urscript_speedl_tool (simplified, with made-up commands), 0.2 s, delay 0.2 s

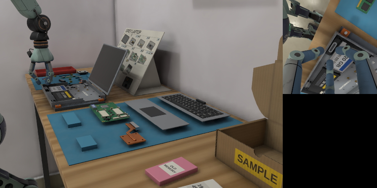R -437 288 1211, -2 100 -1, 91 2 42, 30, tips 0 -23 146, 20 11 147, -20 11 146. Base. Camera 345, 0 28 96, 100 2 0

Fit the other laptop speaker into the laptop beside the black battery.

speedl(in_tool([0.000, 0.000, 0.000, 0.00, 0.00, 0.00]), a=5)
rq_move(194)
set_thumb([0.000, -0.019, 0.007])
set_index([0.016, 0.011, 0.008])
set_middle([-0.017, 0.010, 0.009])
set_base([0.000, 0.000, 0.00])
